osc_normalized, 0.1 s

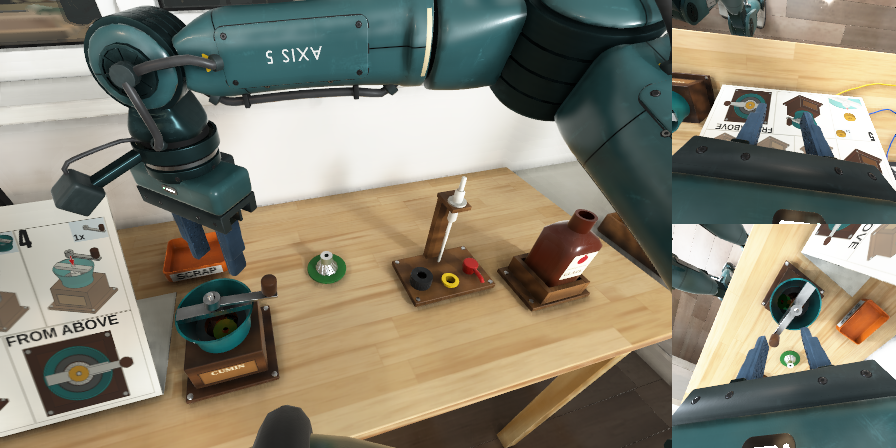R 385 91 229, 0 0 -100, 58 82 0, 46. L 282 387 209, 0 0 -100, 0 100 0, 48. Base. Head -8 41. Camera 113 -11 499, 75 -10 -66, -14 -99 0

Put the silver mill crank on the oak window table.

[0.002, 0.025, -0.016, -0.001, 0.001, -0.119, 0.16, 0.000, 0.000, 0.000, 0.000, 0.000, 0.000, 0.13, 0.000, 0.000, 0.000, 0.000, 0.000]
